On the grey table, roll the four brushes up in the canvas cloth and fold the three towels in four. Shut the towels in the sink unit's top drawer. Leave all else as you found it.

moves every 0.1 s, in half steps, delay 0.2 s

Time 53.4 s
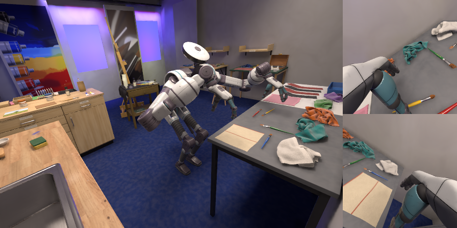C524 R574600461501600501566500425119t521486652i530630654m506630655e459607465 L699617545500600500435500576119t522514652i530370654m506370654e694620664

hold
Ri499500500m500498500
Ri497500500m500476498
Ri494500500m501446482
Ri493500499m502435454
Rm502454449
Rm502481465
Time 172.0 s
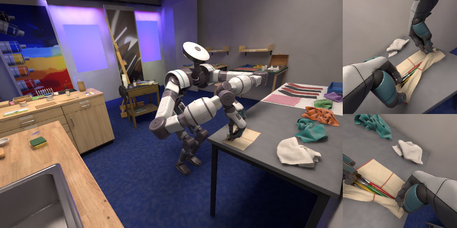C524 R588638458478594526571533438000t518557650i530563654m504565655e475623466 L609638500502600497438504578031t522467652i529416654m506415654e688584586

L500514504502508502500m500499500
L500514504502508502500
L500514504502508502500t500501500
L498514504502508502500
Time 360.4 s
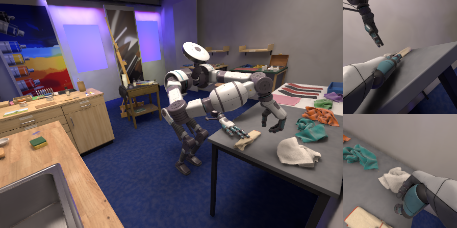C524 R629616435489596527567527431020t522538653i530578655m506578654e508593455 L598665481520590462457543579036t573372592i538323619m506309623e674585565

L502502496
L504502494
L509502491
L513502487
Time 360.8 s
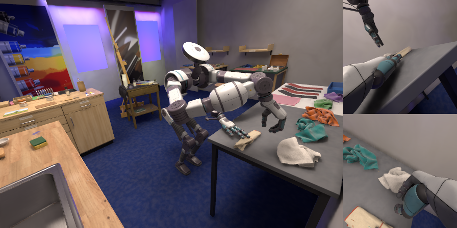C524 R629616435489596527567527431020t522538653i530578655m506578654e508593455 L599665480520590462457543579036t573372592i538323619m506309623e674585565

L513502485e504494504
L515502483e502492502
L515502481e502492502
L515504483
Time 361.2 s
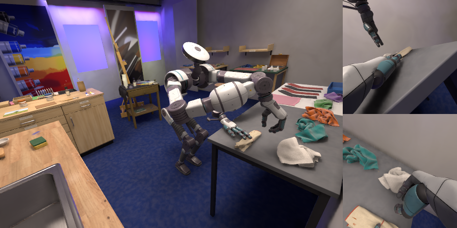C524 R629616435489596527567527431020t522538653i530578655m506578654e508593455 L601666477521590462457543579036t573372592i538323619m506309624e674584566

L515502483
L515502483
L513502485
L509502489
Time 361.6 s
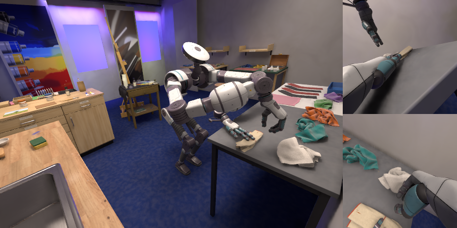C524 R629616435489596527567527431020t522538653i530578655m506578654e508593455 L604666474521590462457543579036t573372592i538323619m506309624e675583567

L507502492
L504502494
L502502498e498494498
hold
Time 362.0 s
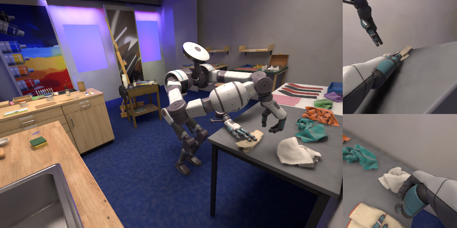C524 R629616435489596527567527431020t522538653i530578655m506578654e508593455 L606666472520590462457543580036t573372592i538323619m506309624e675584567

hold
hold
hold
L500502502
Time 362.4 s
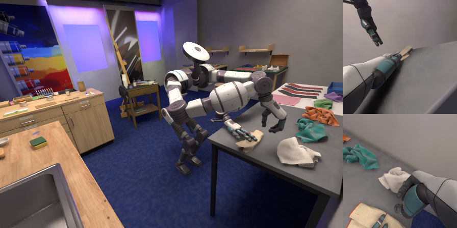C524 R629616435489596527567527431020t522538653i530578655m506578654e508593455 L606666472520590462457543579036t573372592i538322619m506309624e675583567

L498502504
L493502508
L491500509
L489500513
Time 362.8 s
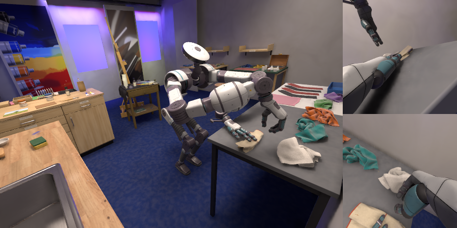C524 R629616435489596527567527431020t522538653i530578655m506578654e508593455 L605666472520590462457543580036t573372592i538323619m506309624e675583567

L487502515
L485502517e496500496
L485502517e494500494
L485502517e496502496
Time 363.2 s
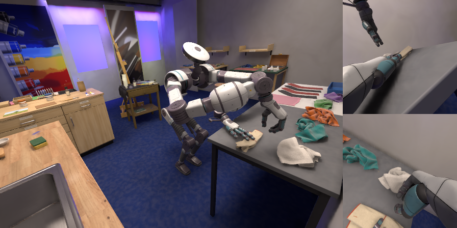C524 R629616435489596527567527431020t522538653i530578655m506578654e508593455 L603666475520590462457543579036t573372592i538322619m506308623e675584567

L485504517e496504496
L485502517e496502496
L485502517e496504496
L485502517e496504496
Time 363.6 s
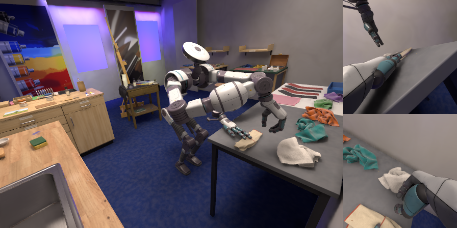C524 R629616435489596527567527431020t522538653i530578655m506578654e508593455 L600666479520590462457543579036t573372592i538322618m506308623e674584566

L485502517e496504496
L487502515e496504496
L489502511e496502496
L491502509
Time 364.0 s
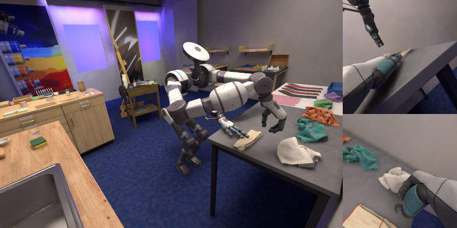C524 R629616435489596527567527431020t522538653i530578655m506578654e508593455 L597666482520590462457543579036t573372592i538323619m506308623e674585565

hold
L498502502
hold
hold
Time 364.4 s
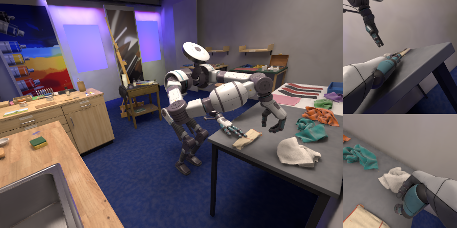C524 R629616435489596527567527431020t522538653i530578655m506578654e508593455 L595666484520590462457543579036t573372592i538322619m506309624e673586564

hold
L500500500
hold
hold
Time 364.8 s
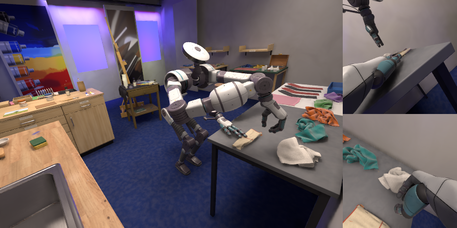C524 R629616435489596527567527431020t522538653i530578655m506578654e508593455 L595666484520590462457543579036t573372592i538322619m506309624e673586564

hold
L500500500
R500502502t500497500i500503500m500503500 L500490500
R498504504502500502500t500494500i500506500m500506500 L500476502
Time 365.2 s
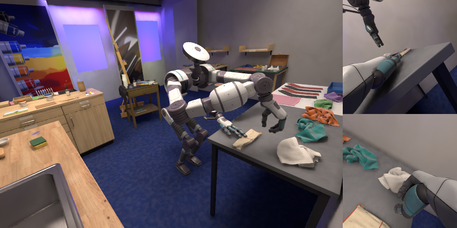C524 R629616435489596527567527431020t522538653i530578655m506578654e508593455 L595666484520590462457543580036t573372592i538323619m506309625e673586564

R496508506502500504500 L500460506500504500500e511468511
R495510508504502506500 L503454516500510500500e520456524
R497514512506502506500 L517456541500520500500e544450557
R495516514505502508500 L533466567500526500500e566452591
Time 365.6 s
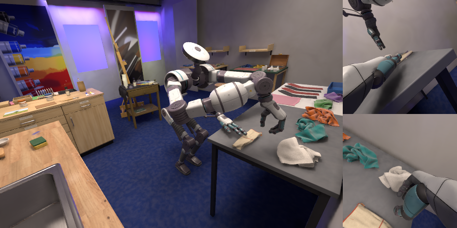C524 R628617436487595529566530431031t521532653i530584655m506584654e508593455 L595659485519590462460543581035t573372592i538323619m506310626e675580567

R495520516505502508500 L546474582500528502500e572456616
R495518516505502508500 L552482584502526502500e571462629
R493520516507500509500 L556486582502524502500e568466643
R491522515508500507500 L558490582500524502500e563470657
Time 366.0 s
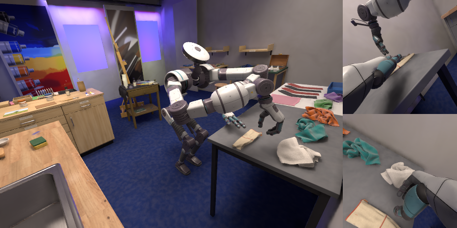C524 R627620439483593533564536432032t521532653i530584655m506584654e509594455 L602653498513590459474543586035t573372592i538323619m506310626e685573582

R493526514506500506500 L562492581500526502500e552474670
R493526514506500506500 L565492577502524502500e541478677
R493524514506498504500 L565494567502522502500e526480668
R491522513506498504500 L543498541502514502500
